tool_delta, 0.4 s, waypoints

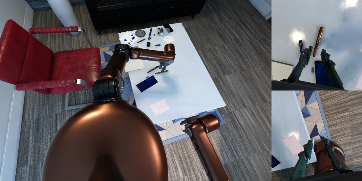R 340 809 54, 0 100 0, 24 0 -97, 34. L 260 947 592, 0 100 0, 25 0 -97, 34. Camera 1449, 1 93 37, 100 -1 0

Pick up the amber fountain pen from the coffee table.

R500500500500500500500 L501499550500501500495
